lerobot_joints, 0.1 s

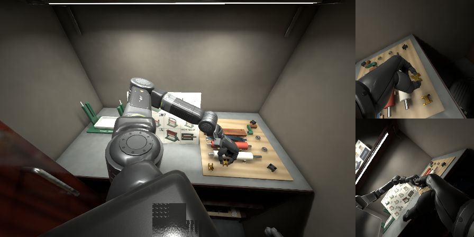R joints -31 12 -3 139 -87 58 -162, 197 -20 182, -28 96 6, 96 27 3, 96, tips 15 -12 123, 21 106 124, 4 106 125, -13 107 122, -28 104 102. L joints 76 78 -97 125 76 -35 23, 353 225 75, -14 -23 -96, -86 51 0, 7, tips 15 -30 124, 16 -60 126, 6 -44 65, -10 -41 57, -22 -41 52. Torso joints 388. Base. Head 63 41. Camera 27 77 588, 34 67 -66, 89 -45 0
{"right_j1.pos": -31.2, "right_j2.pos": 11.9, "right_j3.pos": -2.6, "right_j4.pos": 139.0, "right_j5.pos": -86.7, "right_j6.pos": 58.1, "right_j7.pos": -162.2, "right_grip.pos": 100, "right_thumb_x.pos": 15.0, "right_thumb_y.pos": -12.0, "right_thumb_z.pos": 123.1, "right_index_x.pos": 21.1, "right_index_y.pos": 105.7, "right_index_z.pos": 124.2, "right_middle_x.pos": 4.0, "right_middle_y.pos": 106.3, "right_middle_z.pos": 125.3, "right_ring_x.pos": -12.5, "right_ring_y.pos": 106.7, "right_ring_z.pos": 121.6, "right_little_x.pos": -28.1, "right_little_y.pos": 104.4, "right_little_z.pos": 102.2, "left_j1.pos": 75.6, "left_j2.pos": 78.1, "left_j3.pos": -97.0, "left_j4.pos": 125.0, "left_j5.pos": 75.9, "left_j6.pos": -35.3, "left_j7.pos": 23.4, "left_grip.pos": 8, "left_thumb_x.pos": 15.2, "left_thumb_y.pos": -29.6, "left_thumb_z.pos": 124.3, "left_index_x.pos": 16.5, "left_index_y.pos": -60.0, "left_index_z.pos": 125.6, "left_middle_x.pos": 6.4, "left_middle_y.pos": -43.6, "left_middle_z.pos": 65.1, "left_ring_x.pos": -9.6, "left_ring_y.pos": -41.0, "left_ring_z.pos": 57.2, "left_little_x.pos": -21.6, "left_little_y.pos": -40.9, "left_little_z.pos": 51.8, "t1.pos": 387.8, "forward.pos": 0.0, "left.pos": 0.0, "turn_left.pos": 0.0, "pan.pos": 63.0, "tilt.pos": 41.3}

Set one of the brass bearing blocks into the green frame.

{"right_j1.pos": -31.2, "right_j2.pos": 11.9, "right_j3.pos": -2.6, "right_j4.pos": 139.0, "right_j5.pos": -86.6, "right_j6.pos": 58.1, "right_j7.pos": -162.2, "right_grip.pos": 100, "right_thumb_x.pos": 14.9, "right_thumb_y.pos": -12.0, "right_thumb_z.pos": 123.1, "right_index_x.pos": 21.1, "right_index_y.pos": 105.6, "right_index_z.pos": 124.2, "right_middle_x.pos": 3.9, "right_middle_y.pos": 106.3, "right_middle_z.pos": 125.3, "right_ring_x.pos": -12.6, "right_ring_y.pos": 106.7, "right_ring_z.pos": 121.6, "right_little_x.pos": -28.2, "right_little_y.pos": 104.3, "right_little_z.pos": 102.2, "left_j1.pos": 75.6, "left_j2.pos": 78.2, "left_j3.pos": -96.9, "left_j4.pos": 125.0, "left_j5.pos": 76.2, "left_j6.pos": -35.4, "left_j7.pos": 23.1, "left_grip.pos": 0, "left_thumb_x.pos": 17.2, "left_thumb_y.pos": -50.2, "left_thumb_z.pos": 117.5, "left_index_x.pos": 19.1, "left_index_y.pos": -40.9, "left_index_z.pos": 117.7, "left_middle_x.pos": 6.4, "left_middle_y.pos": -44.0, "left_middle_z.pos": 64.0, "left_ring_x.pos": -10.2, "left_ring_y.pos": -41.5, "left_ring_z.pos": 56.6, "left_little_x.pos": -21.3, "left_little_y.pos": -40.9, "left_little_z.pos": 51.7, "t1.pos": 387.8, "forward.pos": 0.0, "left.pos": 0.0, "turn_left.pos": 0.0, "pan.pos": 63.0, "tilt.pos": 41.3}
